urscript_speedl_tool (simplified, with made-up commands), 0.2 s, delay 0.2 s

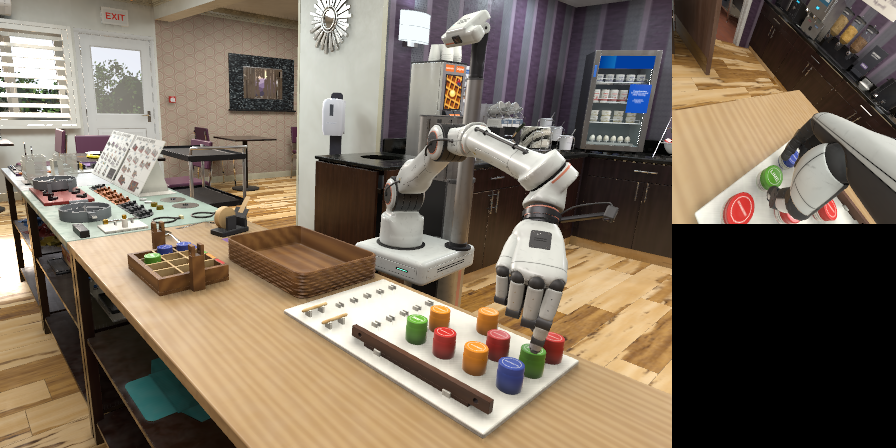R 367 377 731, 0 100 2, -42 2 -91, 31, tips 21 30 176, 21 104 178, 9 62 105, -14 57 93, -31 55 85. Base. Camera 1248, 1 25 97, 100 -3 0

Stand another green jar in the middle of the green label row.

speedl(in_tool([-0.007, -0.004, 0.057, -0.02, 0.02, 0.00]), a=5)
rq_move(196)
set_thumb([0.000, 0.000, 0.000])
set_index([0.000, 0.000, 0.000])
set_middle([0.000, 0.000, 0.000])
set_ring([0.000, 0.000, 0.000])
set_little([0.000, 0.000, 0.000])
set_base([0.000, 0.000, 0.00])
